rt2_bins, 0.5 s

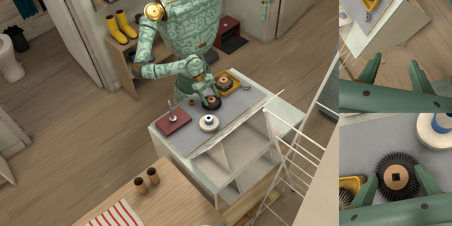R 540 -222 952, 50 9 -86, 18 -98 0, 68. L 396 237 1145, 33 -38 -87, -56 66 -50, 52. Base. Camera 1413 -801 2113, -61 23 -76, 52 84 -15

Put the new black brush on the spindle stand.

0 128 128 129 128 128 128 180 128 128 128 128 128 128 135 128 128 128
